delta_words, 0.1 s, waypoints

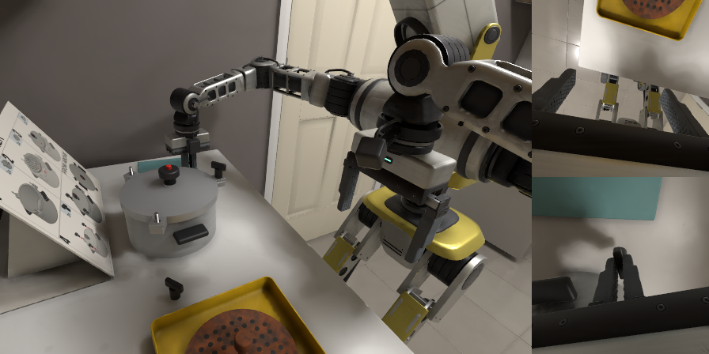R -193 427 768, 0 100 0, 78 0 62, 9. L 172 247 327, 0 100 0, -53 0 85, 110. Base. Camera 501, 4 49 87, 100 -7 0

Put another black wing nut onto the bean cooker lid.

R left 21 up 63 near 22 tipaway 0 close 9 L right 0 B500500500
